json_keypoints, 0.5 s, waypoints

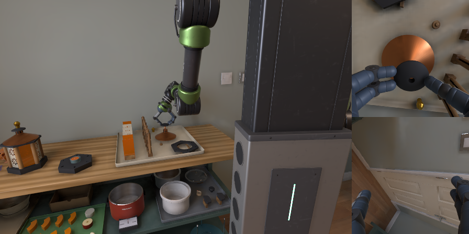R 477 -259 246, 84 -8 -54, 53 -5 84, 126, tips 0 -75 146, 12 74 147, -12 74 147. L 551 374 97, 1 3 -100, -34 94 3, 40, tips 0 29 129, 12 -28 131, -12 -28 131. Base. Camera -594 288 487, 96 1 -29, 0 -100 -3
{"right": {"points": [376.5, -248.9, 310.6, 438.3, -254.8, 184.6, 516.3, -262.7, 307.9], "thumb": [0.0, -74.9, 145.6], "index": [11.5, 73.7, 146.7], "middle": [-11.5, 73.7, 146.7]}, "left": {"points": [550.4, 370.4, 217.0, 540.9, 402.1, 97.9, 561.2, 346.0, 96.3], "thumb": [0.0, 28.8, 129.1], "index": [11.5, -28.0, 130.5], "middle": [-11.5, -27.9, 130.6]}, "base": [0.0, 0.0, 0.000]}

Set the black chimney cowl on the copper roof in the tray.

{"right": {"points": [375.7, -248.5, 310.9, 437.6, -254.4, 185.0, 515.4, -262.3, 308.4], "index": [11.5, 73.6, 146.8], "middle": [-11.5, 73.6, 146.8]}, "left": {"points": [560.0, 371.4, 209.1, 554.0, 395.9, 89.7, 568.9, 354.5, 88.6], "thumb": [0.0, 24.5, 127.8], "index": [11.5, -24.4, 129.2], "middle": [-11.5, -24.3, 129.3]}, "base": [-0.1, 0.3, 0.000]}
